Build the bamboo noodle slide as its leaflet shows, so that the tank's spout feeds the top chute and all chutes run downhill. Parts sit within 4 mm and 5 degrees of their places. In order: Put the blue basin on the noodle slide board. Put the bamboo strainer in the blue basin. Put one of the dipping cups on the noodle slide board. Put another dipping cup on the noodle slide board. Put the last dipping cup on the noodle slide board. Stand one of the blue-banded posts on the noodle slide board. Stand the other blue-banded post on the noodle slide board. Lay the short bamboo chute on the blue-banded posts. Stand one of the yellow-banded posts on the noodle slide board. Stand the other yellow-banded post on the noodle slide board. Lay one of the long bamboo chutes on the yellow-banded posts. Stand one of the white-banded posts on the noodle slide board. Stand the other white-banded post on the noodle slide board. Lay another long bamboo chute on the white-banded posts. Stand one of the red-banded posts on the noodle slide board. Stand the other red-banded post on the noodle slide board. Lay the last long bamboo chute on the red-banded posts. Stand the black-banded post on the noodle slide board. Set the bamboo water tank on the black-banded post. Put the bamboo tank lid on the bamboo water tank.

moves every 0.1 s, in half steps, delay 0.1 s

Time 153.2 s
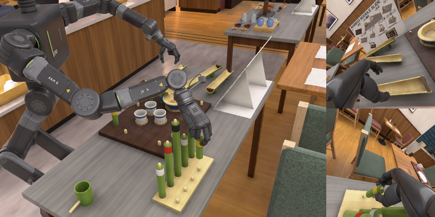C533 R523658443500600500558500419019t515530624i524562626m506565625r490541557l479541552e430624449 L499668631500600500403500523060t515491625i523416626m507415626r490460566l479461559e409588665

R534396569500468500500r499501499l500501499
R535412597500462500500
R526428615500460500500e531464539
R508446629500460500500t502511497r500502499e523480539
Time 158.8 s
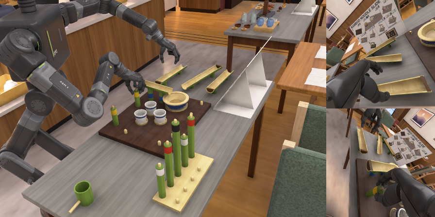C533 R455676561502600501594498534022t515528625i524563626m506565625r490543556l478542551e418649477 L499668631500600500403500523060t515491625i523416625m507415626r490460566l479461559e410588665

Rt500498500i500502500m500502500
Ri500502500m500502500
Ri500502500
Ri500503500r500499502l500500502
Rr500498506l500499504
Rr500498504l501497504
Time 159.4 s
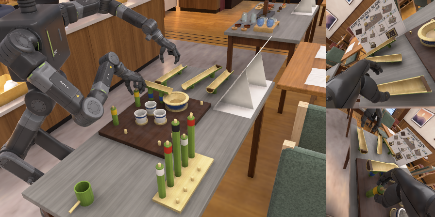C533 R455676561502600501594498534026t515526625i524568626m506568625r490542558l478541553e418649477 L499668631500600500403500523060t515491625i523416626m507415626r490460566l479461559e410588665

Rr500497504l501498505
Ri499500500r500498504l500500503
R500490498t500496500i499503500m500503500l500500503 L498504502500504500500t500501500i500499500m500499500
R500468498t500494500i500505500m500505500 L502518510498514500500
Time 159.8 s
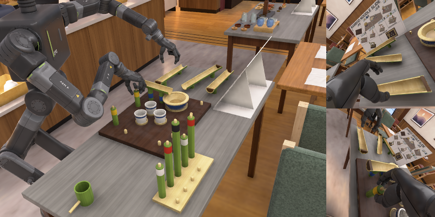C533 R455676561502600501594498534028t515526625i524569626m506568625r490539564l478540558e418649477 L499668631500600500403500523060t515491625i523416626m507415626r490460566l479461559e410588665

R502444498r500500502 L505534519494524501500
R507422493500498500500r500501501l501500501 L509546527492532503500
R516412485500494500500r500501501e537466504 L511552531492536503500e512566486
R533408466500488500500r500501501e544456482 L508548523494534501500e509574482
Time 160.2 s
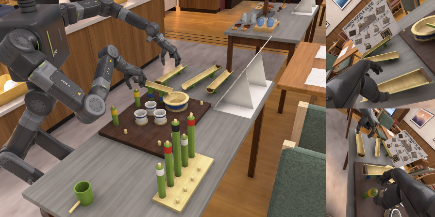C533 R456666561502600501594498534037t515521625i524573626m506572625r490540565l479539559e421647478 L500675635498600497408499538062t515492625i524415626m507415626r490460566l479461559e411592664

R552410446498484500500 L504542511494528501500
R568416425498480500500 L501526504496518499500
R577426416500478502500
R579438407500478502500
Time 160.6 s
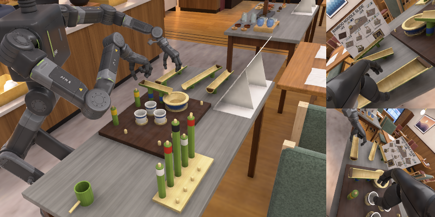C533 R469648549502600500589499546037t515521625i524573626m506573625r490540566l479539560e429636468 L502683638497600493415501553062t515492625i524415625m507415626r490460566l479461559e413604660

R581444403500480502500 L498496498502500500500
R578454401498480500500
R582462399500480500500
R579470395500484500500
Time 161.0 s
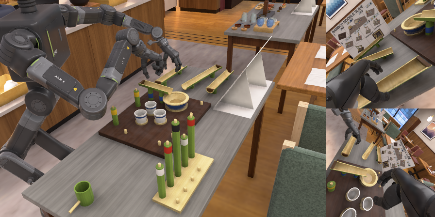C533 R484639530501600500582500558037t515521625i524573626m506573625r490540566l479539560e431628455 L501683638497600494415500553062t515492625i524415625m507415626r490460566l479461559e413604660

R577476393
R568480401500496500500
R560488412
R547492429
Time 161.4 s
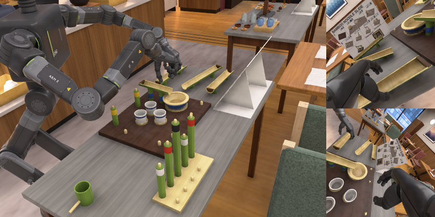C533 R498635511500600500579500562037t515521625i524573626m506573625r490540566l479539560e430622447 L501683638497600494415500553062t515492625i524415625m507415626r490460566l479461559e413604661

R534496448
R517498469
R505498485
hold
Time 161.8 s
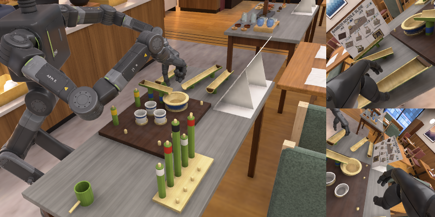C533 R503635504500600500579500561037t515521625i524573626m506573625r490540566l479539560e430621445 L501683638497600494415500553062t515492625i524415625m507415626r490460566l479461559e413604661

hold
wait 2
L498504498500502500500
L497514496
L497526496
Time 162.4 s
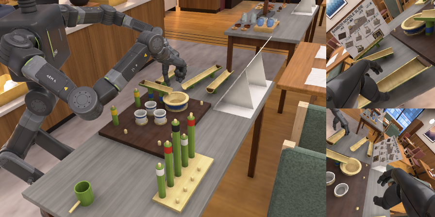C533 R503635504500600500579500561037t515521625i524573626m506573625r490540566l479539560e430621445 L501684638497600494415500553062t515492625i524415625m507415626r490460566l479461559e413605660

L498532498t500499500i500502500m500503500
L498528500500500500500t500497500i500505500m500505500
L498520498m500505500
Lt500497500i500505500m500506500
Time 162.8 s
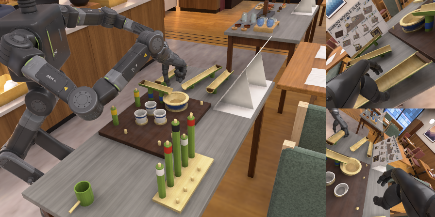C533 R503635504500600500579500561037t515521625i524573626m506573625r490540566l479539560e430621445 L501690638496600494416500554057t515490625i523419626m507418626r490460566l479461559e414608658

R498498498 Lt500497500i500505500m500506500
Lt500496500i500505500m500506500
Li500505500m500506500
Lt500496500i500505500m500506500
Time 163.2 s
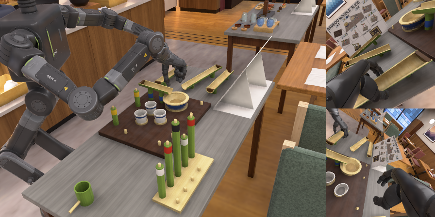C533 R503635504500600500579500561037t515521625i524573626m506573625r490540566l479539560e430621445 L501690638496600494416500554046t515486625i523425626m507425626r490460566l479461559e414609658

Lt500500499i500505500m500501500
Lt500499499i500501499m500502499
Lt500493499i500502499m500503498
Lt500488499i500503499m499505498r500500497l500500498
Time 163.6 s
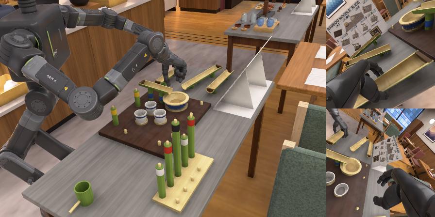C533 R503635504500600500579500561037t515521625i524573626m506573625r490540566l479539560e430621445 L501690638496600494416500554044t515487624i524427625m507428625r490460566l479461559e414609658

L498494498t501486499i500505500m499506499
L498474498r500500497l501500497
L495446495i499506499m500507498r500500497
L487416486l501499498
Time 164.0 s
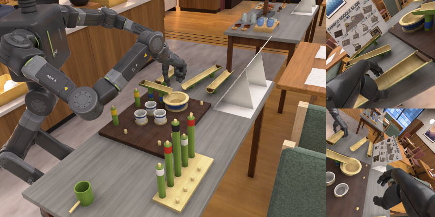C533 R503635504500600500579500561037t515521625i524573626m506573625r490540566l479539560e430621445 L501687638496600494416500554042t515485624i524427626m506428626r490460562l479461556e413606660

L476398470r500500497l500500498e473436533
L463392448
L451398427t500488498r500499497l500500498
L440416411
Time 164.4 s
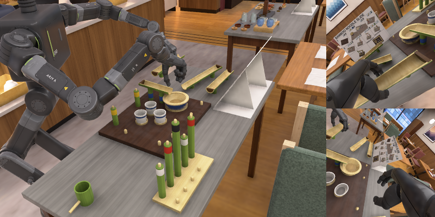C533 R503635504500600500579500561037t515521625i524573626m506573625r490540566l479539560e430620445 L495668629497600494416500554042t515485624i523428625m506428625r490460559l479461554e407594666

L436428401
L433442394r500499498l500499498
L432452390
L432462386498498502500
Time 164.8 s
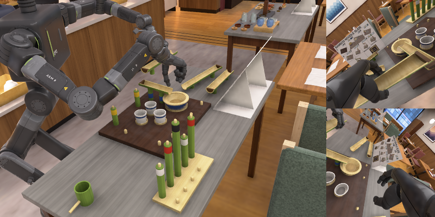C533 R503635504500600500579500561037t515521625i524573626m506573625r490540566l479539560e430620445 L485657613497600494416500554042t515485624i523428625m506428625r490459557l478460552e402590669

L432468386r500499499l500499499e515488493
L431474382
L431480382
L431486380
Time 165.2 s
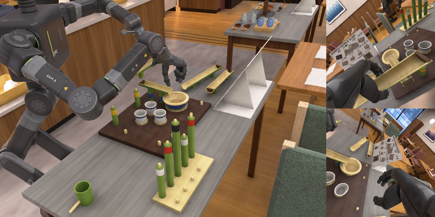C533 R503635504500600500579500561037t515521625i524573626m506573625r490540566l479539560e430621445 L470652589496600494415500553042t515485624i523428625m506428625r490458556l478459551e406588667

L431490380
L431496380
L431500380e584518433
L431506382e588522422
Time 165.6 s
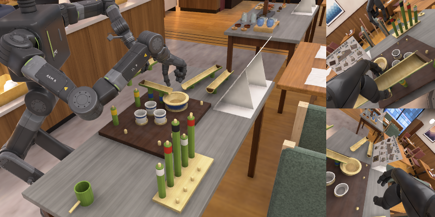C533 R503635504500600500579500561037t515521625i524573626m506573625r490540566l479539560e430620445 L457651566496600494415500553042t515485624i523428625m506428625r490458556l478459551e419592658

L434508386e588526410
L441514396e579532403
L450516411
L460518432
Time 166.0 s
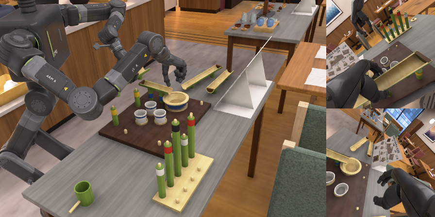C533 R503635504500600500579500561037t515521625i524573626m506573625r490540566l479539560e430620445 L446654546496600494415500553042t515485624i523428625m506428625r490458556l478459551e434597641

L471520452
L484514476
hold
L498498500500498500500
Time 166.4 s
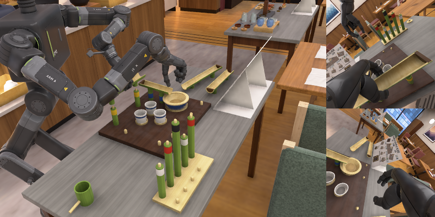C533 R503635504500600500579500561037t515521625i524573626m506573625r490540566l479539560e430620445 L443656540496600494415500553042t515485624i523428625m506428625r490458556l478459551e438601634

hold
L498498500
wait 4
L499498504
hold
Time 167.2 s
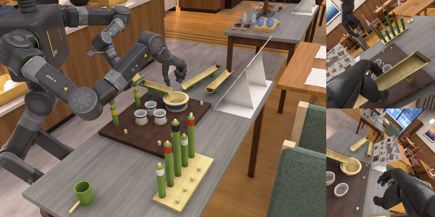C533 R503635504500600500579500561037t515521625i524573626m506573625r490540566l479539560e430620445 L443657540496600494415500552042t515485624i523428625m506428625r490458556l478459551e438601634

hold
hold
hold
L500498500498502498500
L502498498496502499500
